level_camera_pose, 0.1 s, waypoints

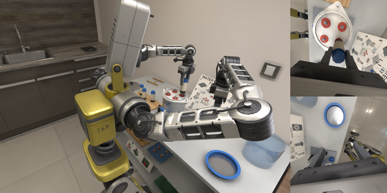R 330 415 582, 0 100 0, -44 0 -90, 88. L 270 463 940, -1 100 0, 79 0 62, 39. Base. Camera 767, 1 53 85, 100 -3 0
R582604395500600500456500410088 L568616485499600500579500562039 B500500500

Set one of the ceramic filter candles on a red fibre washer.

R582604395500600500457500410088 L567617485499600500579501562000
